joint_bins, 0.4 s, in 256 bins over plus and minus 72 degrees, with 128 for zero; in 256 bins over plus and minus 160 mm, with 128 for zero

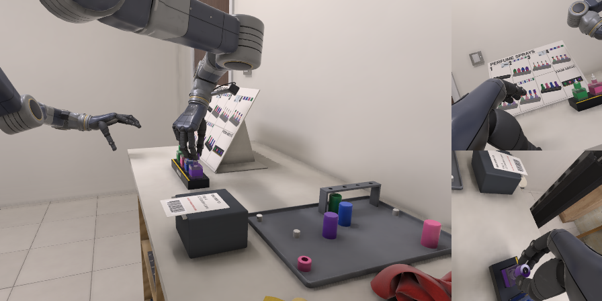R joints 23 77 -96 58 102 -103 -139, 474 -167 933, 9 -3 -100, -99 7 -9, 14, tips 15 31 124, 24 60 125, 6 61 125, -10 43 56, -22 42 51. L joints 16 43 25 35 65 -91 -84, 604 199 929, 16 -73 -66, -57 48 -66, 96, tips 15 12 123, 21 -106 124, 4 -106 125, -13 -107 122, -28 -104 102. Torso joints 655. Base. Camera -263 -584 1149, 89 39 -24, 41 -91 1

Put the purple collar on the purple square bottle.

127 128 128 126 128 127 128 0 128 125 128 128 130 128 128 129 128 128 128 128 128 128 128 128 128 128 128 128 128 128 255 128 128 128 128 128 128 128 128 128 128 128 128 128 128 128 128 128 128 128
